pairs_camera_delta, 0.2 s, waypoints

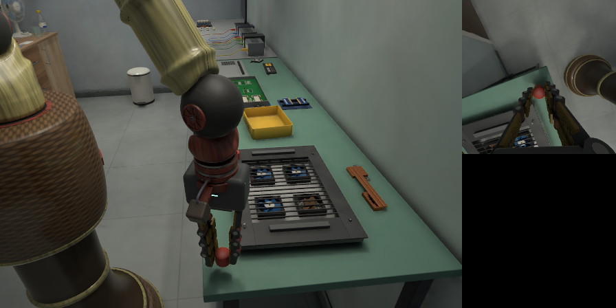R -15 173 548, 3 85 53, -97 -9 21, 27. Camera 493, -3 -85 -52

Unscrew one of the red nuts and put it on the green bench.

position x=+0 y=+21 z=+12 rotation rx=+0.1 ry=+21.1 rz=+13.3 grip=-4
